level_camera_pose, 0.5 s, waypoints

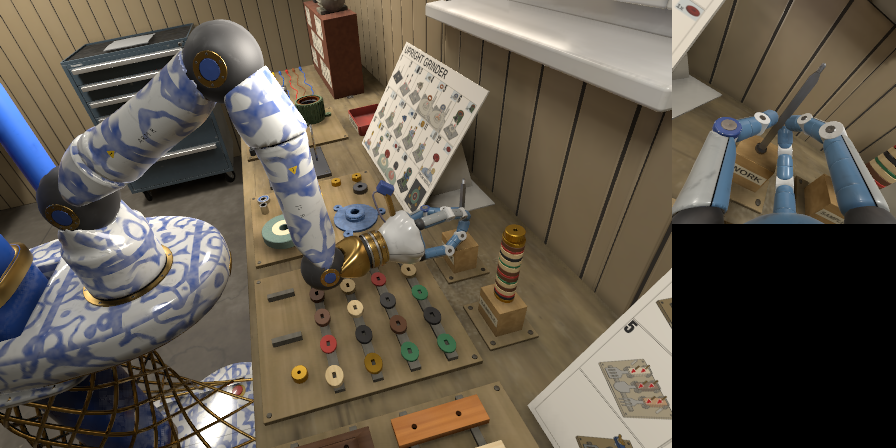R 154 435 538, 94 0 34, 34 -4 -94, 8, tips 0 -16 147, 6 7 145, -8 6 144. Base. Camera 532, -9 61 79, 99 14 0
R539609385594500534534496406008t500500500i500500500m500500500 B500500500

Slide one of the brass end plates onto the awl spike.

R532602380595516525529475408053t500480500i524511501m478512503
